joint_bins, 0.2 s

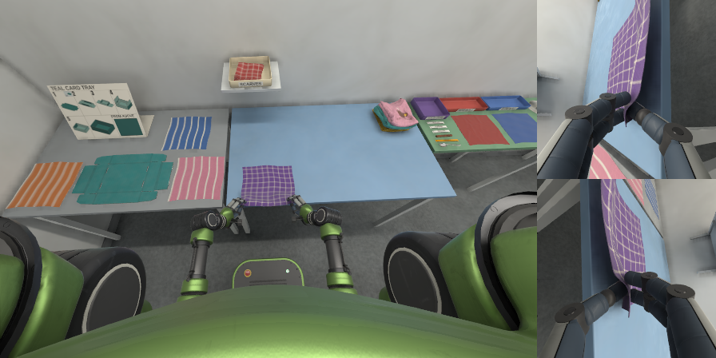R joints 4 -24 105 26 -68 -35, 433 -125 825, 76 50 -41, 48 -1 88, 0, tips 0 -6 143, 12 6 145, -12 7 145. L joints 1 -23 105 26 -68 -34, 432 108 825, 74 -53 -41, -48 1 -88, 0, tips 0 7 147, 12 -4 147, -12 -5 148. Torso joints 685. Base. Camera 96 -3 1673, 48 -2 -88, -4 -100 0

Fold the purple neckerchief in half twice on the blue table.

128 128 128 128 128 128 1 128 128 128 128 128 128 128 128 128 128 128 128 128 128 128 0 128 128 128 128 128 128 128 128 128 128 128 128 128
